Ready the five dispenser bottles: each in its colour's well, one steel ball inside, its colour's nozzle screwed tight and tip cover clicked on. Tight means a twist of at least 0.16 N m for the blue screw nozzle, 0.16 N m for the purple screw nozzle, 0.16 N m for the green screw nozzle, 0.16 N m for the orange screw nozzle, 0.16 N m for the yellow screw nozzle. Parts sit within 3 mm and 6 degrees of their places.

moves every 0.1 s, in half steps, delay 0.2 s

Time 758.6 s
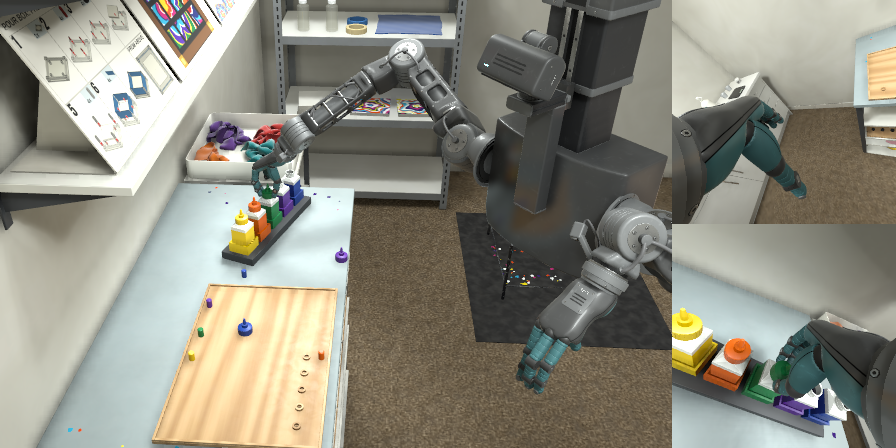C533 R449744670501600497417503556026t514525624i524565626m506567625r490542556e548653685 L581682435500600500581500558096t515512623i521394624m504394625r487393622e679679437

R501502498499576497500t504522493r499501500
R501502498499552497500
R501502498499540497500
R501502498499538497500
R501500498499538497500
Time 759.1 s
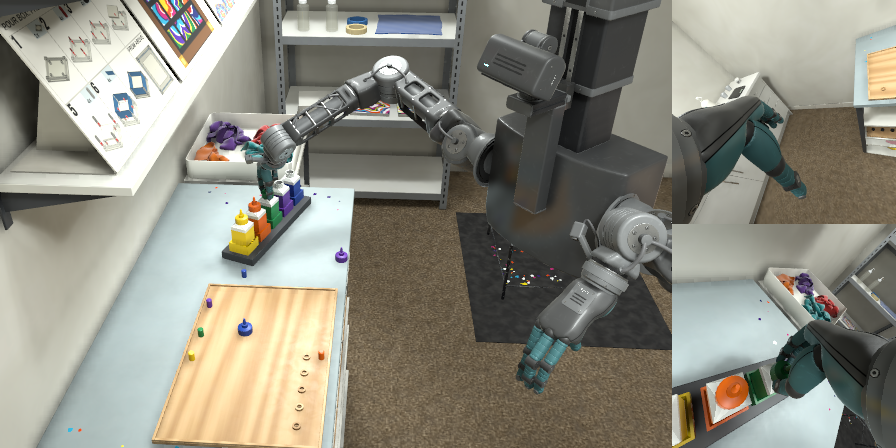C533 R449744670500600496472504596026t514525624i524565626m506567625r489543556e537664682 L581682435500600500581500558096t515512623i521394624m504394625r487393622e679679437

R501500498501532498500
R501502498501518498500
hold
hold
Rt502514497i499491498m500493498
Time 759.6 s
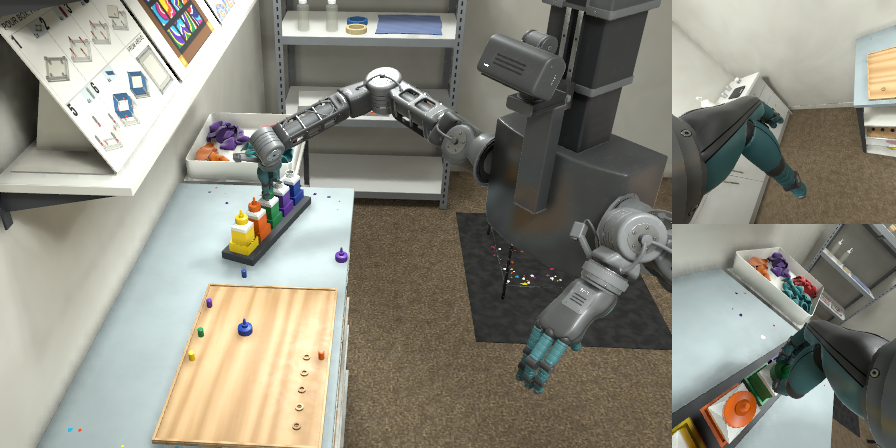C533 R449745670500600496497504600026t515525624i524565626m506567625r489543556e532671680 L581682435500600500581500558096t515512623i521394624m504394625r487393622e679679437

R500500500t501503500i500498500m500498500
R500500500498498499500t500499500i500502500m500502500
Rt500497500i499504500m500504500
R500500500499494502500t500495499i500509499m500507499r500499501
R500500500499484502500t500488500i500515499m500512500r500499505
R500500500501450503500t500492500i500510499m500509500r501497506
